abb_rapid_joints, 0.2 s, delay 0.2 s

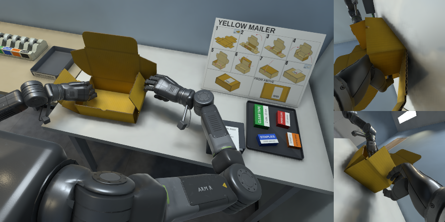R joints 45 51 -48 85 143 -47 -106, 533 -161 85, 42 61 -67, -3 75 66, 33, tips 15 23 124, 21 71 125, 4 71 125, -12 72 121, -28 74 109. L joints 31 40 -45 115 32 -39 -51, 521 105 36, 84 4 -54, -4 100 0, 0, tips 17 -38 107, 19 -51 109, 6 -45 63, -10 -43 56, -22 -42 51. Torso joints 254. Base. Camera -53 -335 712, 63 12 -77, 22 -97 3
T_ROB_R: MoveAbsJ [44.8,50.8,-48.1,85.4,143.0,-47.1,-105.7], vmax, fine, tool0;
T_ROB_R: g_MoveTo 33.5;
T_ROB_R: Set_thumb [14.9,22.6,123.9];
T_ROB_R: Set_index [21.1,70.7,124.9];
T_ROB_R: Set_middle [4.4,71.5,124.9];
T_ROB_R: Set_ring [-12.2,71.9,121.4];
T_ROB_R: Set_little [-27.7,74.2,109.0];
T_ROB_L: MoveAbsJ [30.7,40.4,-44.6,114.6,31.7,-38.7,-51.3], vmax, fine, tool0;
T_ROB_L: g_MoveTo 0.0;
T_ROB_L: Set_thumb [17.4,-37.6,107.3];
T_ROB_L: Set_index [19.1,-51.0,108.6];
T_ROB_L: Set_middle [6.4,-44.9,62.9];
T_ROB_L: Set_ring [-9.8,-43.1,56.1];
T_ROB_L: Set_little [-22.1,-41.6,50.8];
Set_torso [254.2];
Set_base [0.0,0.0,0.0];

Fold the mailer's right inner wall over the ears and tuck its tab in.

T_ROB_R: MoveAbsJ [42.3,48.6,-48.3,90.7,139.0,-37.8,-106.4], vmax, fine, tool0;
T_ROB_R: g_MoveTo 34.2;
T_ROB_R: Set_thumb [15.0,22.3,124.0];
T_ROB_R: Set_index [21.2,71.5,125.1];
T_ROB_R: Set_middle [4.4,71.6,124.9];
T_ROB_R: Set_ring [-12.2,72.6,121.5];
T_ROB_R: Set_little [-27.9,74.7,109.0];
T_ROB_L: MoveAbsJ [30.6,40.4,-44.8,114.2,31.7,-38.4,-51.4], vmax, fine, tool0;
T_ROB_L: g_MoveTo 0.2;
T_ROB_L: Set_thumb [21.4,-58.1,91.5];
T_ROB_L: Set_index [23.2,-35.6,97.2];
T_ROB_L: Set_middle [6.3,-44.3,63.3];
T_ROB_L: Set_ring [-10.0,-42.5,56.0];
T_ROB_L: Set_little [-21.8,-41.6,50.7];
